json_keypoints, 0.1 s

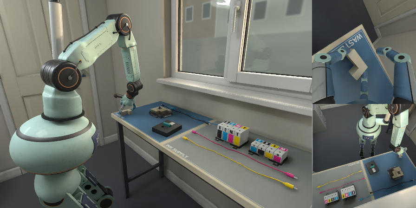R 253 406 46, -25 62 -75, 67 67 33, 75, tips 0 -46 146, 36 21 146, -42 25 147. Base. Camera 154 -797 458, 25 92 -31, 96 -28 -3
{"arm": {"points": [282.4, 331.7, 135.7, 221.0, 373.9, 30.3, 284.5, 437.5, 61.7], "thumb": [0.0, -46.0, 146.5], "index": [36.4, 20.7, 146.1], "middle": [-41.8, 25.5, 146.8]}, "base": [0.0, 0.0, 0.000]}

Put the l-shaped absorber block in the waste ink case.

{"arm": {"points": [282.4, 331.7, 135.8, 227.0, 379.9, 33.3, 278.5, 431.5, 58.8], "thumb": [0.0, -39.8, 145.7], "index": [32.5, 19.0, 145.6], "middle": [-35.4, 19.5, 146.0]}, "base": [-0.1, -0.2, 0.000]}
